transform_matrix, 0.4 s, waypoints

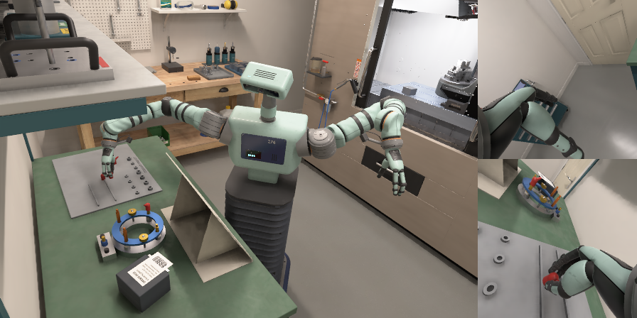R 253 -644 81, 0 0 -100, 99 15 0, 12, tips 13 27 104, 21 51 106, 5 52 105. L 329 448 304, 0 0 -100, -91 -42 0, 81, tips 13 10 103, 18 -89 104, 3 -90 105. Base. Camera 1303 157 882, -85 -18 -50, -24 97 5
right matrix: -0.146 0.989 -0.003 0.253 0.989 0.146 0.001 -0.644 0.001 -0.002 -1.000 0.081; gripper: 0.012; thumb: 0.013 0.027 0.104; index: 0.021 0.051 0.106; middle: 0.005 0.052 0.105
left matrix: 0.422 -0.907 0.000 0.329 -0.907 -0.422 0.003 0.448 -0.003 -0.002 -1.000 0.304; gripper: 0.081; thumb: 0.013 0.010 0.103; index: 0.018 -0.089 0.104; middle: 0.003 -0.090 0.105
base: 0.000 0.000 0.000

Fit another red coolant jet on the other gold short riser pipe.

right matrix: -0.194 0.981 -0.002 0.260 0.981 0.194 0.001 -0.636 0.002 -0.002 -1.000 0.141; gripper: 0.000; thumb: 0.015 0.040 0.100; index: 0.019 0.044 0.103; middle: 0.005 0.046 0.103
left matrix: 0.422 -0.907 0.000 0.329 -0.907 -0.422 0.003 0.448 -0.002 -0.001 -1.000 0.304
